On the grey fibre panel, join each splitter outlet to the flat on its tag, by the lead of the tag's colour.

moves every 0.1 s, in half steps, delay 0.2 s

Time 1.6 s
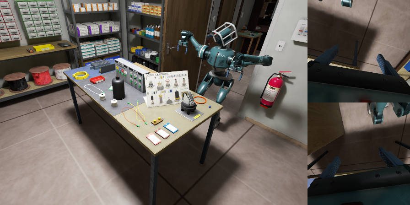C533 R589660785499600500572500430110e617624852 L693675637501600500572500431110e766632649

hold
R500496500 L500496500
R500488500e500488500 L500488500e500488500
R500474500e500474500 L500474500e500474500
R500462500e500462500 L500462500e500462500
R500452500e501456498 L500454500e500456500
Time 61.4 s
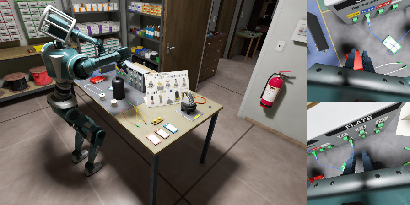C533 R438667641531590531559508419020e447596560 L375667696517597517518514403020e299589692

R497418395498514512500 L392418494519562511500
R498422401498512512500 L395420494518560510500e373508470
R499432418497512510500 L407430495518552510500
R499442436498510509500 L426444495513542509500e418530480
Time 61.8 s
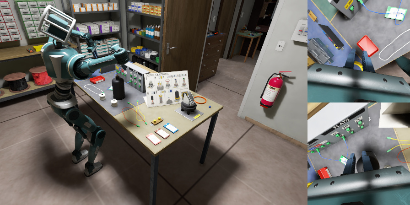C533 R437649620526592528550513414020e446593535 L353649694521595522473527408020e271585689

R499458457498506506500 L449462498509530508500e447536491
R501472474499504504500 L467474501506518505500e470526495
R500486487 L483488501503508505500
hold
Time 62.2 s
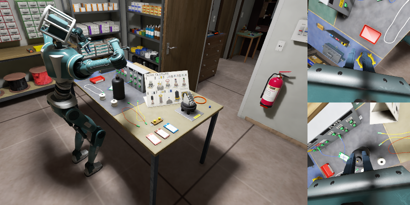C533 R437638608522594526544515411020e443595521 L339639693523594525448533421020e253591685

L499500502500500500500
hold
L500500500
hold
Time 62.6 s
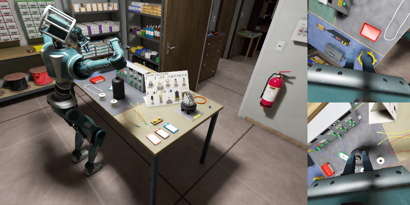C533 R437637607522594526543515411020e443595520 L338638693522594525446533422020e251592685

hold
L500498500
L498496499
hold
hold
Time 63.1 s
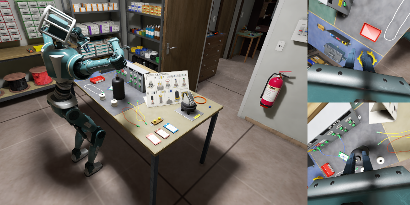C533 R437637607522594526543515411020e443595520 L338638693522594525446533422020e251592685

hold
B497501499
B488505495
B475511490
B462518485
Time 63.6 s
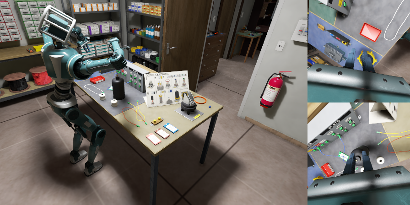C533 R437637607522594526543515411020e443595520 L338637693522594525446533422020e251592684

B452523481
B445525479
B444526478
B447525479
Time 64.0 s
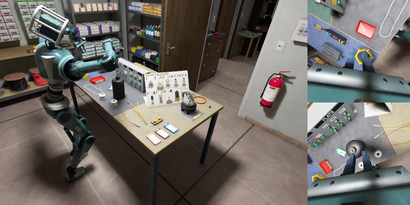C533 R424637596522594525540515409020e426595509 L328637686523594524443533425020e241592681

B454522482
L503502503 B464516486
B477510491
hold
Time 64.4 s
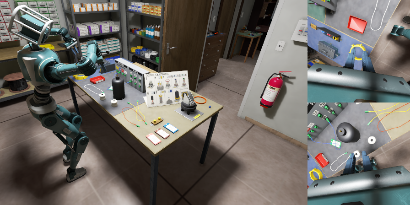C533 R402636580524594524534515407020e400595493 L312637676525594523439533428020e225592676

hold
hold
hold
hold
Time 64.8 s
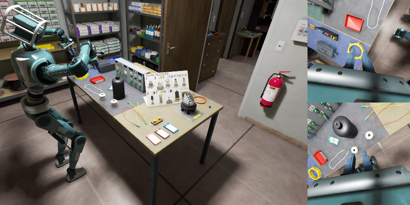C533 R397637576525594523533515407020e393595489 L308637673525594523438533429020e221592675

hold
hold
L510508495499502502500
L519518487496502502500
